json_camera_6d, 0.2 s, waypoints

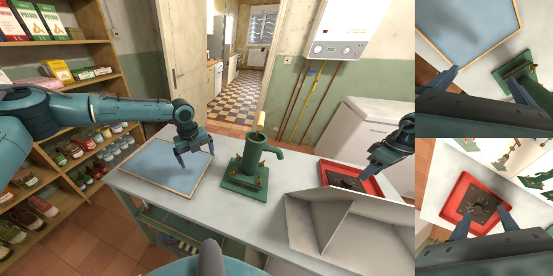R 584 130 499, 0 80 60, -93 21 -29, 60. L -37 79 533, 18 75 63, 91 -37 18, 110. Base. Camera 525, 0 -80 -59
{"right": {"position": [0.584, 0.130, 0.499], "rotation": [0.362, 0.556, -0.749, -0.932, 0.215, -0.291], "gripper": 0.060}, "left": {"position": [-0.037, 0.079, 0.533], "rotation": [-0.364, -0.547, 0.754, 0.914, -0.366, 0.176], "gripper": 0.110}, "base": [0.000, 0.000, 0.000]}

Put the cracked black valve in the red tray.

{"done": true}
